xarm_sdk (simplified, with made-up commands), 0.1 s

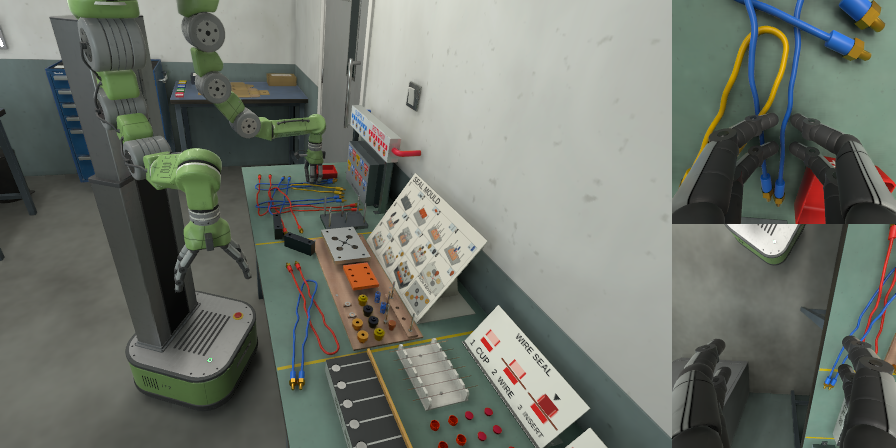R 405 -421 187, 0 0 -100, 82 57 0, 126, tips 18 -74 147, 18 74 147, -18 74 147, -18 -74 147. L 373 486 15, -3 -2 -100, -57 82 0, 13, tips 18 15 147, 18 -14 147, -18 -14 146, -18 14 146. Base. Camera 801 -1021 756, -17 83 -52, 97 24 6
right.set_servo_cartesian([404.9, -420.9, 186.5, 180.0, 0.0, 124.8])
right.set_gripper_position(850)
right.move_thumb(18.4, -73.8, 146.7)
right.move_index(18.4, 73.7, 146.7)
right.move_middle(-18.4, 73.7, 146.7)
right.move_ring(-18.4, -73.6, 146.7)
left.set_servo_cartesian([373.4, 486.2, 15.0, 180.0, -1.8, -145.0])
left.set_gripper_position(86)
left.move_thumb(18.4, 14.5, 146.6)
left.move_index(18.4, -14.2, 146.8)
left.move_middle(-18.4, -13.6, 146.2)
left.move_ring(-18.4, 14.2, 146.2)
base.move(0.0, 0.0, 0.0)

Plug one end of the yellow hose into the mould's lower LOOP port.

right.set_servo_cartesian([406.0, -419.9, 186.6, 180.1, 0.0, 124.8])
left.set_servo_cartesian([372.2, 485.5, 11.0, 180.0, -2.1, -145.0])
left.set_gripper_position(91)
left.move_thumb(18.4, 15.0, 146.6)
left.move_index(18.4, -14.6, 146.9)
left.move_middle(-18.4, -14.1, 147.0)
left.move_ring(-18.4, 14.8, 147.1)
